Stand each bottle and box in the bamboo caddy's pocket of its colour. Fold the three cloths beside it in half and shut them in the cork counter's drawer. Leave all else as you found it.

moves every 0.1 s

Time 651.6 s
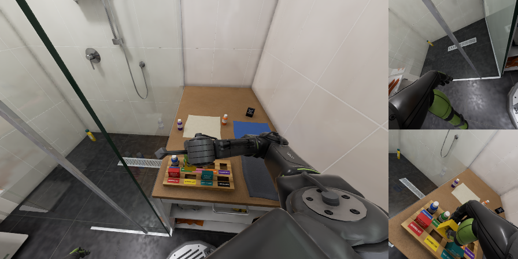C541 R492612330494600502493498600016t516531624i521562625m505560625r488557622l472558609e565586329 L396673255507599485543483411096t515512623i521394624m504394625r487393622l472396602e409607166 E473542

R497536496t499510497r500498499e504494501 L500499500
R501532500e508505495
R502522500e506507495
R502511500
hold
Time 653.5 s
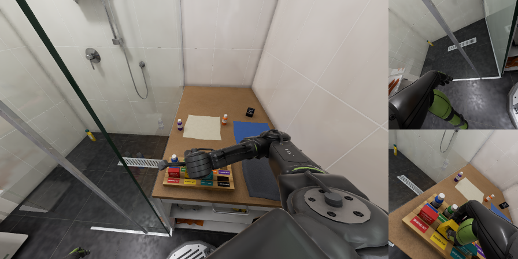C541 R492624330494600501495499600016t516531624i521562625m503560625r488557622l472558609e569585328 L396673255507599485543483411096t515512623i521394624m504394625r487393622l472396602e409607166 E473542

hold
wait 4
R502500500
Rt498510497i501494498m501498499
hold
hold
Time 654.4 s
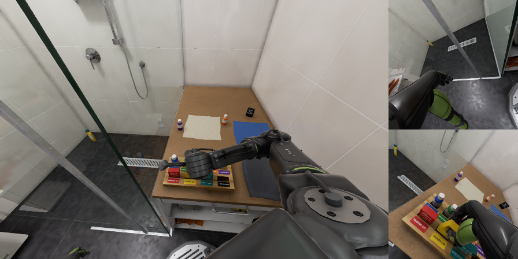C541 R492625330494600501494499600016t515530624i522561625m504560625r488558622l472558609e569585328 L396673255507599485543483411096t515512623i521394624m504394625r487393622l472396602e409607166 E473542

hold
R500499500501501498500
R499500500501502497500
R498500500500502496500
R498500500500501495500
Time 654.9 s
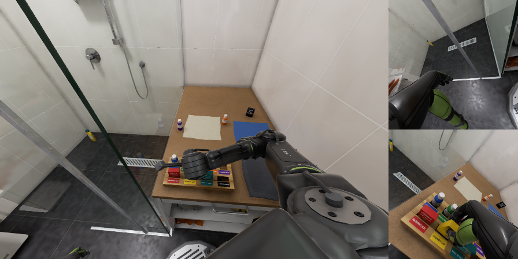C541 R492625330499600502497498600016t515530624i522561625m504560625r488558622l472558609e566586329 L396673255507599485543483411096t515512623i521394624m504394625r487393622l472396602e409607166 E473542

R498499500501501494500
R499500500501501495500
R500500500500501497500t500510498i499495499e491496503
R500500500500501498500e494494504
hold
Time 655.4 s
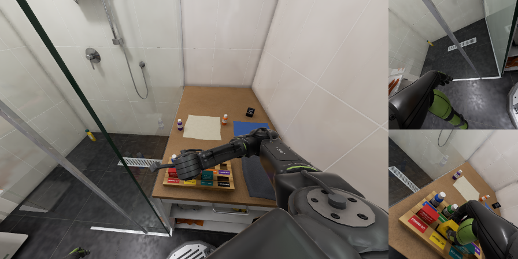C541 R491625330506600502498498600016t515530625i521562626m504560625r488558622l472558609e560585331 L396673255507599485543483411096t515512623i521394624m504394625r487393622l472396602e409607166 E473542

hold
hold
hold
R501501499e500496502
R501502499e499494503
R501502499e499494503
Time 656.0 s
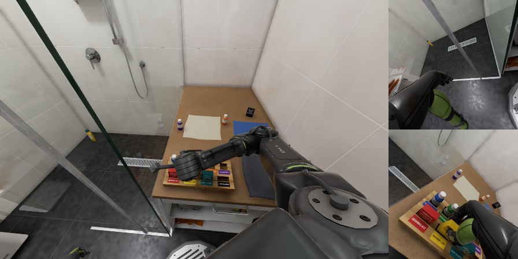C541 R491626330506600502498498600016t515530625i521562626m504560625r488558622l472558609e560583331 L396673255507599485543483411096t515512623i521394624m504394625r487393622l472396602e409607166 E473542

R501503499e500496502
R501499500e499501499
hold
hold
hold
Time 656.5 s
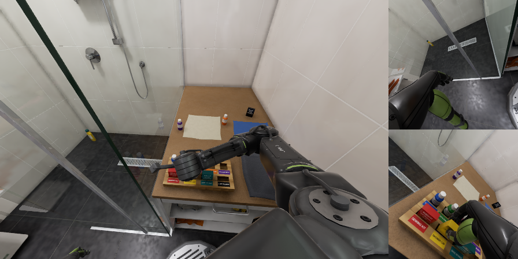C541 R491626330506600502498498600016t515530625i521562626m504560625r488557622l472558609e560583332 L396673255507599485543483411096t515512623i521394624m504394625r487393622l472396602e409607166 E473542

hold
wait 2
R500499499
R498499499t501511497e497495503
R498501500e497492504
R500502500e499494503
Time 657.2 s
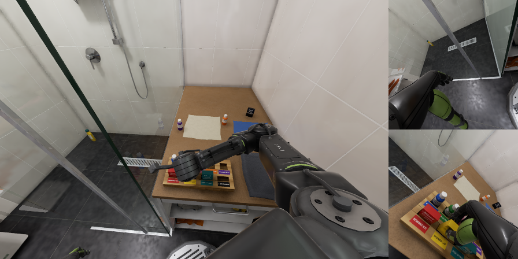C541 R490626330506600502498498600016t516530625i521562626m504560625r488557622l472558609e559581333 L396673255507599484543483411096t515512623i521394624m504394625r487393622l472396602e409607166 E473542

R501503500e500497501
R501503500
R501503500
R501504499
R501504499
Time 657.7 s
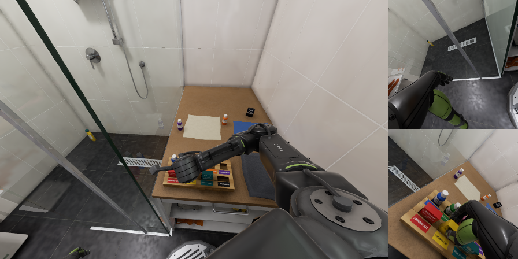C541 R491629330506600502498498600016t516530625i521562626m504560625r488557622l472558609e559581332 L396673255507599485543483411096t515512623i521394624m504394625r487393622l472396602e409607166 E473542

R501503499
R501503500
R501503500
R501503500
R501504500
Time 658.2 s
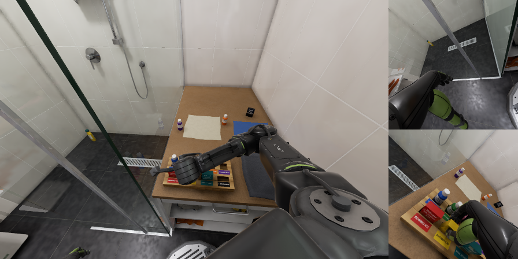C541 R491631330506600502498498600016t516530625i521562626m504560625r488557622l472558609e559582332 L396673255507599485543483411096t515512623i521394624m504394625r487393622l472396602e409607166 E473542

R501504500
R501503499
R501499499
hold
hold
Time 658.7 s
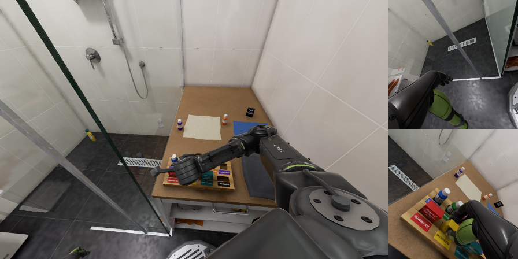C541 R491631330506600502498498600016t516531624i521562626m504560625r488557622l472558609e560583332 L396673255507599485543483411096t515512623i521394624m504394625r487393622l472396602e409607166 E473542

hold
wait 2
Rt499506499i500496499m500499500r500499499
Rt500501500i500499500m500499500r500499500
Rt500498500i500502500m500502500r500502500l500502500
Rt500497500i500504500m500504500r500504500l500504500
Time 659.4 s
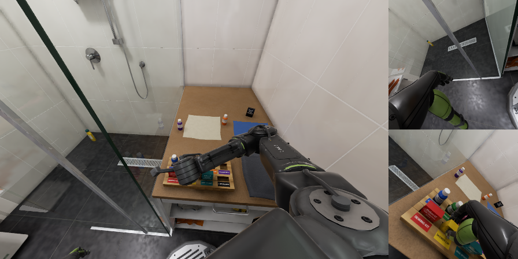C541 R491631330506600502498498600018t516529625i521563626m504561625r487558622l472558609e560583332 L396673255507599485543483411096t515512623i521394624m504394625r487393622l472396602e409607166 E473542

R500500500t500493500i500508500m500509500r500513500l501508500
Ri500508500m500508500r500512500l500513500
Rt500496500i500505500m500506500l500511500
hold
hold
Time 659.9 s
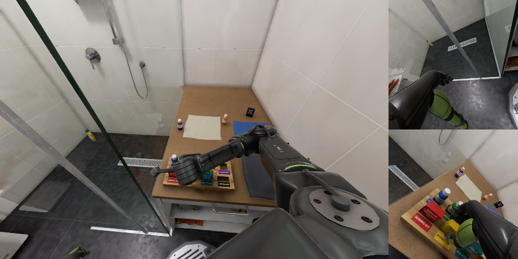C541 R491631330506600502498498600034t516522625i521571626m504571625r487571622l472573609e559583332 L396673255507599485543483411096t515512623i521394624m504394625r487393622l472396602e409607166 E473542

hold
Rt499500500
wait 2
R501491500
R501482500
R501474500500498502500e502485505
R502470500501497505500e508475507
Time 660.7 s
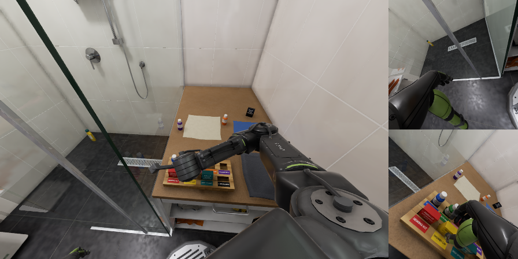C541 R491625330505600502497498600034t515522625i521571626m504571625r487571622l472573609e560579333 L396673255507599485543483411096t515512623i521394624m504394625r487393622l472396602e409607166 E473542

R502471503501494508500e517475503
R502475507501492510500e528481498
R501484516501493507500
R500492525501494503500
R498496531501495501500
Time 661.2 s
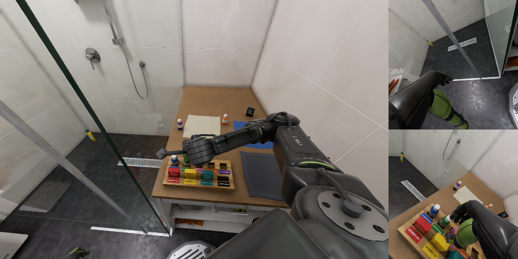C541 R490614337492600504486494599034t515522625i521571626m504571625r487571622l472573609e571569333 L396673255507599485543483411096t515512623i521394624m504394625r487393622l472396602e408607166 E473542

R498498533501496501500
R498499534501496501500
R499499534501495501500
R498499533501495501500
R498499533501496501500
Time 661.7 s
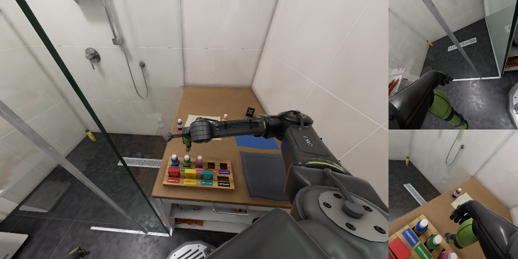C541 R489613355491599505477493597034t515522625i521571626m504571625r487571622l472573609e577567330 L396673255507599485543483411096t515512623i521394624m504394625r487393622l472396602e408607166 E473542

R498499534501496501500
R497499534501496501500
R495500532501496501500
R492501531501497501500
R491502532501498500500
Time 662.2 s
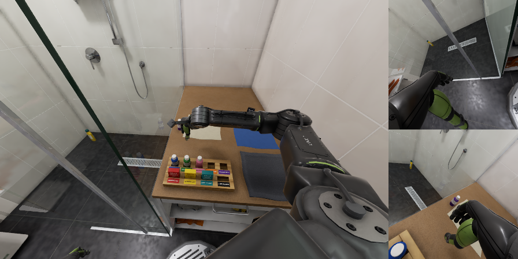C541 R487614374489599505470492595034t515522625i521571626m504571625r487571622l472573609e575567331 L396673255507599484543483411096t515512623i521394624m504394625r487393622l472396602e408607166 E473542

R491502532502498500500
R491502531502497500500e487498505
R491502531501497500500
R492502532501498500500
R492502532501498500500
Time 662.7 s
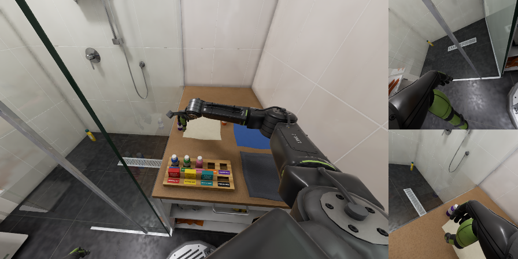C542 R482616392489599506465491593034t515522625i521571626m504571625r487571622l472573609e566567334 L396673255507599484543483411096t515512623i521394624m504394625r487393622l472396602e409607166 E473542

R491501532501497500500
R491501531501497501500
R491502531501498501500
R491502531501498500500
R491504531502498500500
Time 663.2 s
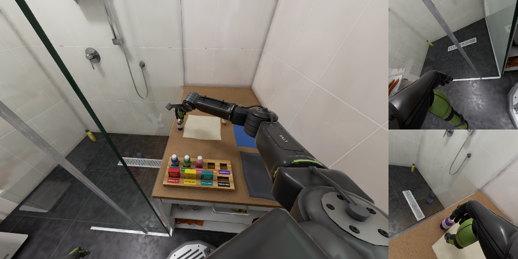C542 R477617410489599506461490591034t515522625i521571626m504571625r487571622l472573609e552568337 L396673255507599484543483411096t515512623i521394624m504394625r487393622l472396602e409607166 E473542

R492505529502498500500
R495507522
R497506514
R499504506
hold
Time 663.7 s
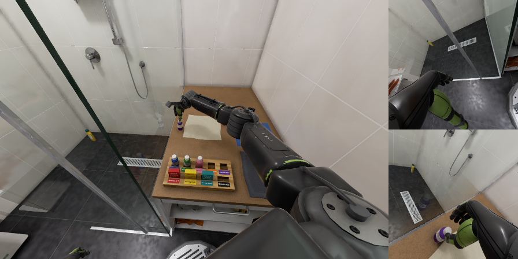C542 R474621421489599507459489590034t515522625i521571626m504571625r487571622l472573609e539569337 L397673255507599484543483411096t515512623i521394624m504394625r487393622l472396602e409607165 E473542

hold
hold
Rt500495500i500505500m500505500r500505500l500506500
R501501500t500493500i500507500m500508500r500508500l500508500
R501504500
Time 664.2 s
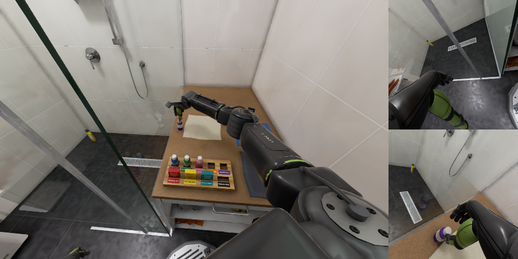C542 R475621421489599508459489591042t515518625i521576626m504575625r487576622l472578609e539570337 L397673255507599484543483411096t515512623i521394624m504394625r487393622l472396602e409607166 E473542

R501505499
R501504499
R501504499
R501504499
R501504499
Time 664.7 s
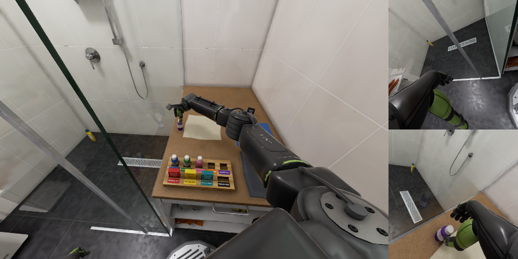C542 R475624421489599507459489591048t515516625i521578626m504579625r487579622l472581609e538571337 L397673255507599484543483411096t515512623i521394624m504394625r487393622l472396602e409607166 E473542

R501504499
R501505499
R501505499
R501504499
R501504499
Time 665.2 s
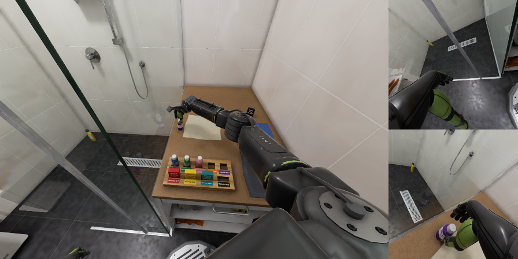C542 R475627421489599508459489591048t515516625i521578626m504579625r487579622l472581609e538573336 L397673255507599484543483411096t515512623i521394624m504394625r487393622l472396602e409607166 E473542

R501505499
R501505499
R501504499
R501504499
R501504499
